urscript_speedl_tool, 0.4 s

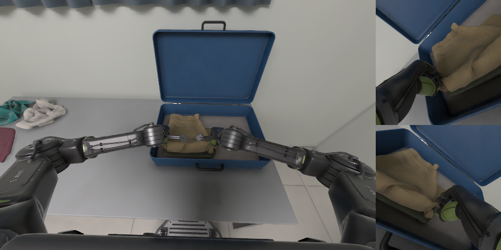R 119 566 355, -7 100 0, 3 0 100, 2, tips 20 41 123, 22 61 127, 4 57 125, -13 51 122, -27 52 109. L -110 568 366, -8 100 0, -3 -1 -100, 0, tips 17 -46 122, 23 -59 126, 4 -57 125, -13 -51 122, -28 -53 109. Base. Head 1 50. Camera 1422, 0 77 64, 100 0 0

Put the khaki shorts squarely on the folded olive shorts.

speedl(in_tool([-0.002, -0.019, 0.014, -0.02, 0.12, -0.02]), a=5) # right
rq_move(255) # right
set_thumb([0.000, 0.000, 0.000]) # right
set_index([0.000, 0.000, 0.000]) # right
set_middle([0.000, 0.000, 0.000]) # right
set_ring([0.000, 0.000, 0.000]) # right
set_little([0.000, 0.000, 0.000]) # right
speedl(in_tool([0.003, 0.018, 0.015, 0.00, -0.11, 0.00]), a=5) # left
rq_move(255) # left
set_thumb([0.000, 0.000, 0.000]) # left
set_index([0.000, 0.000, 0.000]) # left
set_middle([0.000, 0.000, 0.000]) # left
set_ring([0.000, 0.000, 0.000]) # left
set_little([0.000, 0.000, 0.000]) # left
set_base([0.000, 0.000, 0.000])
set_head([0.00, 0.00])
